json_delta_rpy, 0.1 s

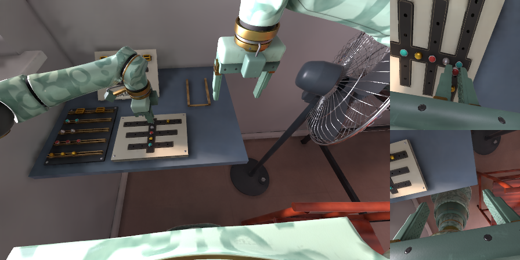R 421 -127 242, 0 0 -100, 0 -100 0, 90. L 515 129 54, 0 -1 -100, 100 0 0, 11. Base. Camera 147 -5 506, 55 -4 -83, -8 -100 0

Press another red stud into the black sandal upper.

{"left": {"position": {"x": 1.2, "y": -5.7, "z": -5.8}, "grip": 0.00}}
